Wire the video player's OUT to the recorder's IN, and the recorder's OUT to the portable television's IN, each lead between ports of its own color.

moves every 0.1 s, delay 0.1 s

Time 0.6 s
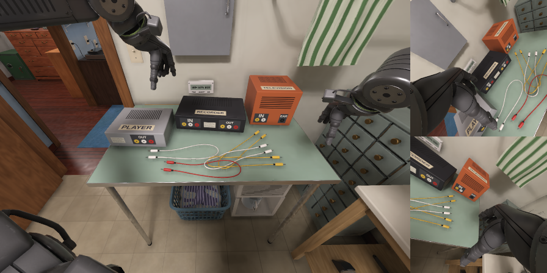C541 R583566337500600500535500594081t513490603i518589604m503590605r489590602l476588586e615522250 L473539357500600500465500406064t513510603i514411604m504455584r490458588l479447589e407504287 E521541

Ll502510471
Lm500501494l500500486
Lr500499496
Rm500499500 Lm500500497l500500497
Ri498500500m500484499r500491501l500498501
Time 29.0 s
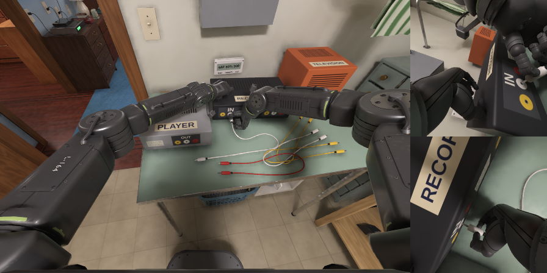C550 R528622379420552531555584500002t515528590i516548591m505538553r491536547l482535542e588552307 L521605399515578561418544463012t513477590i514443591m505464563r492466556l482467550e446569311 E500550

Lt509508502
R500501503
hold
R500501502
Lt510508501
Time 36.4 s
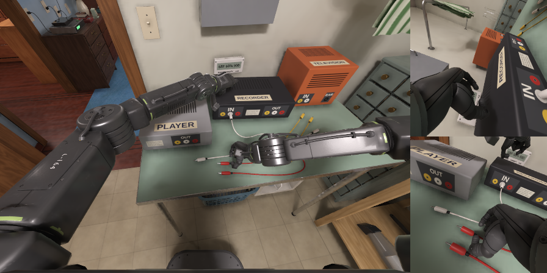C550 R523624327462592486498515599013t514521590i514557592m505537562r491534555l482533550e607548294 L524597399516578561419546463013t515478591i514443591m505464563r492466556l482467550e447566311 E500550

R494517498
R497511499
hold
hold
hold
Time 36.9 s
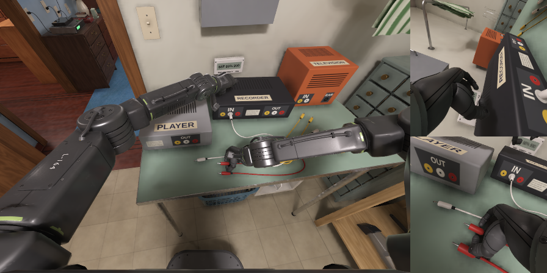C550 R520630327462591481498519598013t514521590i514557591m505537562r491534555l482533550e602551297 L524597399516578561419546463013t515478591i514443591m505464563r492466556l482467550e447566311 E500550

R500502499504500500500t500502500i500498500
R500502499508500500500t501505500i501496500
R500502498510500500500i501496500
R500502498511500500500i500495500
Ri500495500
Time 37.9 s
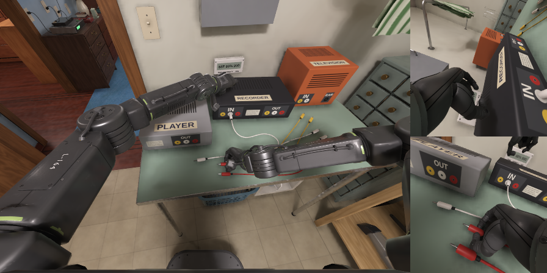C550 R520631327462592493498506600003t515527590i515549592m505537562r491534555l482533550e604556295 L524597399516578561419546463013t515478591i514443591m505464563r492466556l482467550e447566311 E500550

Rt502515492i503487492r500500497
R500500499t502515492i503485491m500500497l501501498
Rt502515492m500500497r500500498l501500498
R500495501t502514493i503487492r500500498
R502487504t501509496i502491496m500500497r500500498l500500498 L500501498
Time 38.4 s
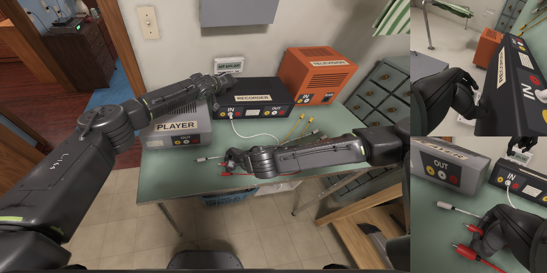C550 R520631327462592494498506600002t515528590i516548591m506537558r491534552l483533547e604556295 L524597399516578561419546463013t515478591i514443591m505464563r492466556l482467550e447566311 E500550

R505481511500502501500t500507497i501493497r500500498l500500498e504482498 L500502498
R509479520498506502500m500500498r500500498 L500503497
R513482529495510505500t501507497m500500498r500501498l500501498 L500504497
R515487536492514507500i501493496 L500504498500500501500
R518491542491517508500 L500505498
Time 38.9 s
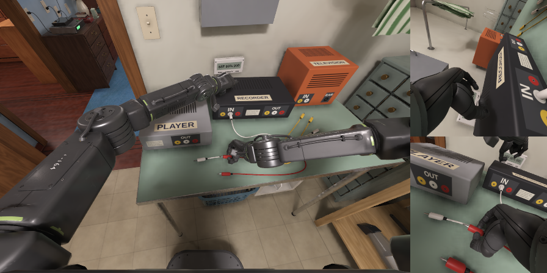C550 R523624333460591494503508600002t515528590i515548592m506537554r492534549l482533544e606550294 L524597398516578561419546463013t515478591i514443591m505464563r492466556l482467550e447566311 E500550

R520494546490519509500t501508496i502492495m500501499r500501499l500501499e496491503 L500505498
R520495545490520509500e495493504 L500505498
R518497540490520509500t501509496e494495505 L500504498500501500500
R515497532491520509500t501511495i501490494r500501499e494497505 L500504499
R511498523490520509500 L500504499
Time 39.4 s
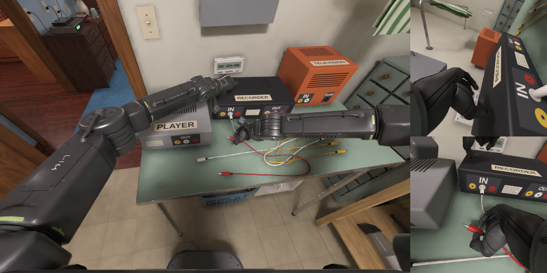C550 R530621350447585493526524594002t515528590i517548592m506538553r492535548l482535543e605547295 L524599398515578561419545463013t515478591i514443591m505464563r492466556l482467550e447567310 E500550

R508500515490520509500t502512494i502488493 L500504498
R506501510490520509500 L500505498
R505501508490520509500 L500504498
R505500508490520509500 L500504499
R504500507490519509500 L500504499
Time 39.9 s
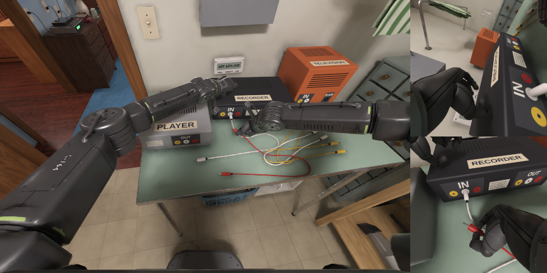C550 R533621358436576498546541578002t516528590i515547592m506538553r492536547l482535543e604548296 L524601398516578561418545464013t515478591i514443591m505464563r492466556l482467550e447567310 E500550

R504500507490519509500 L500505499
R503501506490519509500e496501503 L499505499
R503501505490520509500 L499505498
R502501504490520509500 L499505498
R503500504490520509500 L500504499
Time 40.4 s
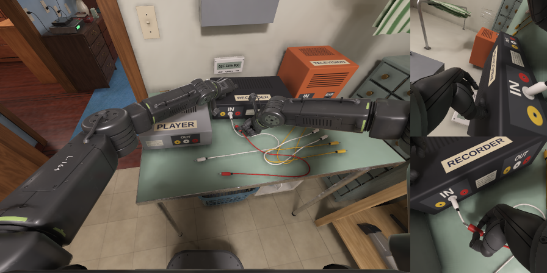C550 R534620361427568506558558557002t516528590i515547592m506538553r492536547l482535543e603548297 L524602398516578561418545464013t515478591i514443591m505464563r492466556l482467550e448568310 E500550

R503501504490520509500 L500505499
R502501504490519509500 L500505499
R502501504489519509500 L500505499
R501501503489519509500 L499505499
R501502504489520510500 L500506499
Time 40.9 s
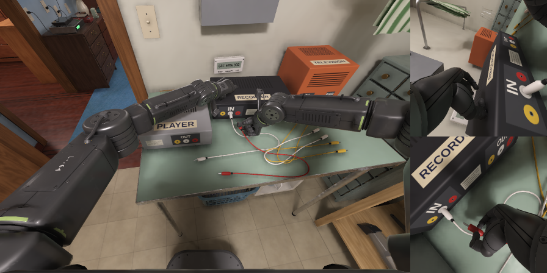C550 R535619364422560518562573530002t516528590i515547592m506538553r492536547l482535543e602549297 L525603398516578561418545464012t514478591i514443591m505464563r492466556l482467550e448568310 E500550

R501502504490520510500 L500507500t500501500
R501502508491518508500e495501504 L500508500
R502504516493514506500 L499509500
R502505522495509504500 L499509501t502502500
R501506523t501513493 Lt503502500
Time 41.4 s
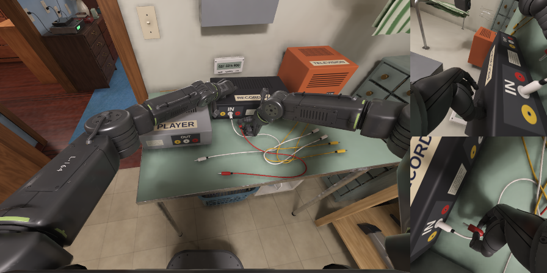C550 R536620368421553531557582503002t516528590i515547592m506538553r492536547l482535543e601552299 L525604398515578561418544464012t512478590i514443591m505464563r492466556l482467550e449569311 E500550

R500505519t502515492i503487492 Lt504502501
Rt502516491i503486491 Lt505503501
Lt505503502
Lt506503502
L499509501
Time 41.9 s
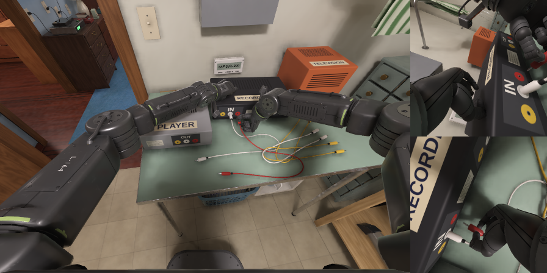C550 R536622374421553532555583499002t516528590i515548592m506538553r492536547l482535543e597554302 L525605399515578560418544463011t512477589i514443591m505464563r492466556l482467550e450569311 E500550

Lt506504501
Lt507504501
hold
R501502502
Lt508505502
hold
Lt509505502
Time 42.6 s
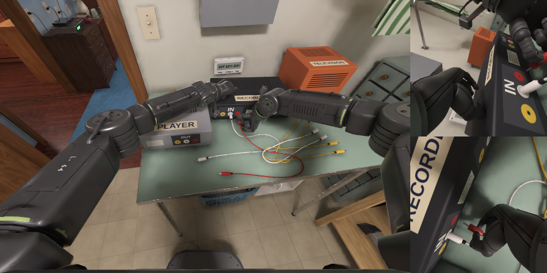C550 R536622375421553533555583499002t516528590i516548592m506538553r492536547l482535543e597554302 L525604399515578560418544463012t512477590i514443591m505464563r492466556l482467550e449568311 E500550

R500501501
L499509501t509506501
Lt509506501
Lt510506501
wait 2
R500501503501496500500i503485490 L499511501
R500501507502493500500t502516490 L499512502t510507501
R500501510502493500500i503484489 Lt511507501
R499501512
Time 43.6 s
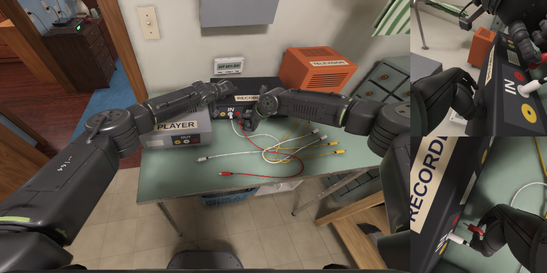C550 R536622376420552530555583502002t516528590i516548592m506538553r492536547l482535543e596555302 L525604399515578560418544464011t513477590i514443591m505464563r492466556l482467550e449568311 E500550

R499501514
R499501514 Lt510507500
hold
R500501506 Lt510508500
hold
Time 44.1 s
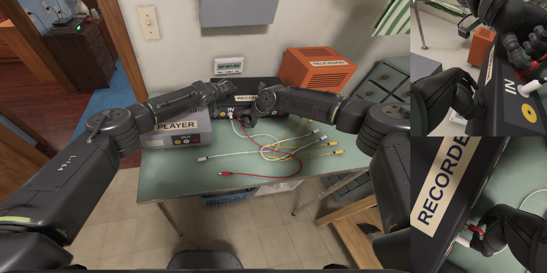C550 R536622380419552528555583505002t516528590i516548592m506538553r492536547l482535543e593557304 L525604399514578560417543464011t513477589i514443591m505464563r492466556l482467550e450568311 E500550

R499501503 Lt510509501
Lt510510501
hold
R499501504t503519488i504482486 Lt510510501
R499500506500501500500
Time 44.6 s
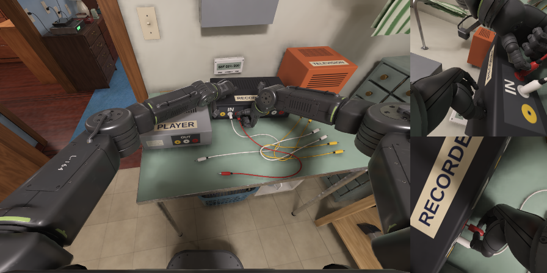C550 R536622380419552528555583505002t515528590i516548592m506538553r492536547l482535543e592557304 L525604399515578560417543464012t513478588i514443591m505464563r492466556l482467550e450568311 E500550

R499500508i504481486
R499501509
R499500510
R498500511 L499512502
R498500512 L499512502t510510501
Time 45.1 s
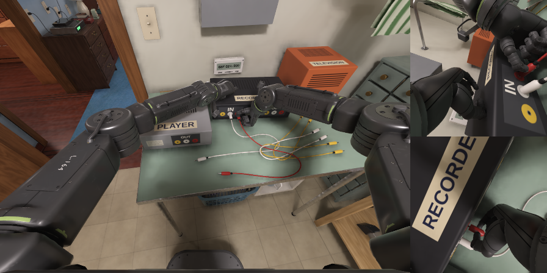C550 R536622382420552528555583504001t514529590i515548592m506538553r492536547l482535543e591558305 L525604399515578561417543464012t513477588i514443591m505464563r492466556l482467550e450568311 E500550

R498500513
R498500511 Lt509510501
hold
hold
hold
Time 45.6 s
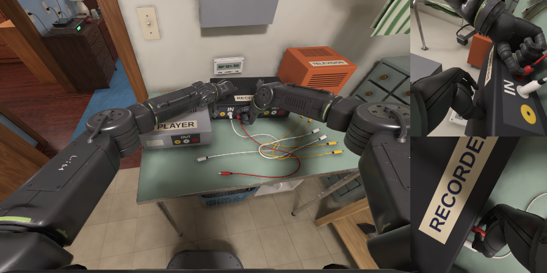C550 R536622385420552528555583504001t512529589i515548592m506538553r492536547l482535543e588558307 L525605399515578561417543464012t512478588i514443591m505464563r492466556l482467550e450568312 E500550

hold
hold
Lt509510501
hold
Lt508510502
hold
hold
Lt507509501
hold
hold
hold
Lt506509501
hold
hold
hold
Lt506509501
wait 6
Lt505509501
hold
hold
hold
hold
hold
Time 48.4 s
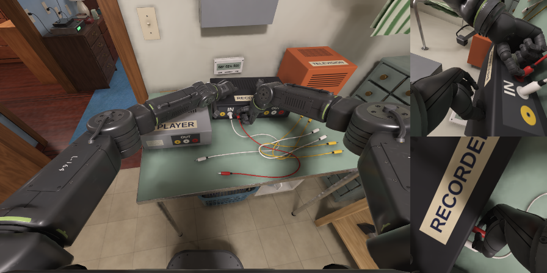C550 R536622385420552528555583504001t512529589i515548592m506538553r492536547l482535543e588559307 L525605399515578561418544464013t511478588i514443591m505464563r492466556l482467550e450568311 E500550

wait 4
Lt507509501
Lt506509501
Lt505509501
hold
Lt507509501
Lt506509501
Lt505509501
hold
Lt507509501
Lt506509501
Lt507509501
Lt505509501
hold
hold
Lt507509501
Lt505509501
Lt507509501
Lt505509501
Lt507509501
Lt505509501
Lt507509501
Lt505509501
Lt507509501
Lt505509501
Lt507509501
Lt505509501
Lt507509501
Rt504515492i504484489 Lt505509501
R499500504t501506497i501493496 Lt507509501
R499500502t500499500i500500501 Lt505509501
R499500500i500501500
R498501498t501498500i500501499 Lt507508501
Rt501497500i500501499 Lt505508501
Rt500495500i499505499m500500501r500500501l500500501
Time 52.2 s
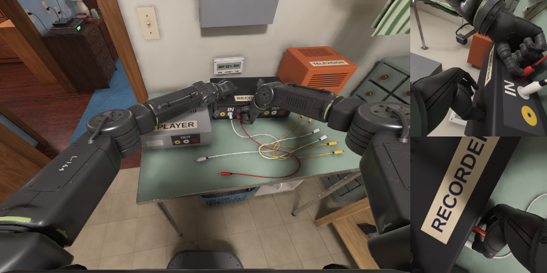C550 R536621385420552529555583504004t512528589i515551592m506538553r492536547l482535543e589558306 L525605399514578560418543463013t511479588i514443591m505464563r492466556l482467550e450568311 E500550

Rt501494501i499508499m500499504r500500503l500500502
R500501500499500500500m500500505r500499503l500499502
R506497496t502498501i500503500m500500505r500498505l501498505
R512491492i500499500m500500505r500499503l500499503e516489491 L496509502
R517488484501497499500m500499504r500500503l500500503e524486487 L496507501
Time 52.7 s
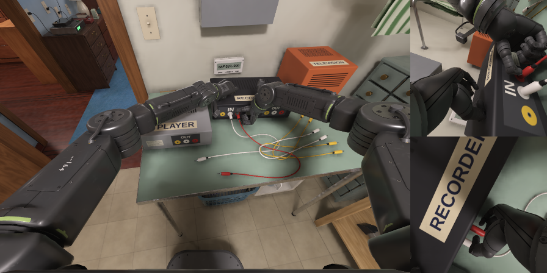C550 R537620383419552528555583504014t513521590i514559591m506537558r492534552l482533547e590558306 L525605399514578560418543463013t511479588i514443591m505464563r492466556l482467550e450568311 E500550

R518489479503494498500m500499503r500500502l500500501e529486482 L497505501
R514493481506490496500l500500501e524490485 L497503501
R509496486508485493500r500500502l500500501 L497501500t505508501
R505498490510482492500 L496499500
R503498492511481491500r500500501l501500501 L496497499t505507501
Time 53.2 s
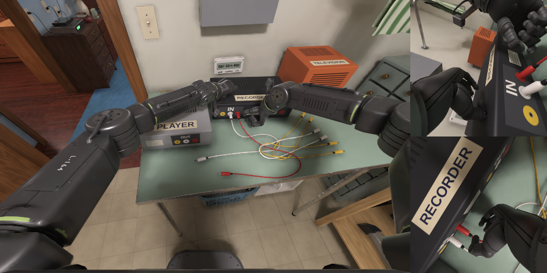C550 R543616376419554522558580516012t514522590i514557591m506536562r492534555l482533549e599553300 L525604399515578560418544463015t513481589i514443591m505464563r492466556l482467550e449568310 E500550

R503499492512480491500 L496495499
R503499492511480491500 L498494498
R503500492511480492500 L498493498
R503500492511480492500 L498493498t499497500
R502500490512480492500 L498493498t497493500
